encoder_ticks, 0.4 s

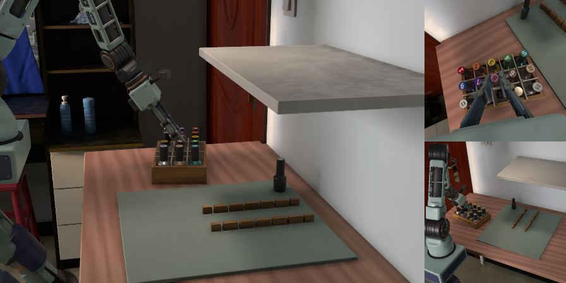R joints -10 25 22 131 -97 30 129, 499 145 100, 56 -11 -82, -19 -98 0, 20. Torso joints 319. Base. Camera 290 -1277 536, 20 93 -30, 98 -21 0
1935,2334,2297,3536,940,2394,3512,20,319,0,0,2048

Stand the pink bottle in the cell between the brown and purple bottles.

1934,2338,2296,3535,934,2395,3519,35,319,0,0,2048
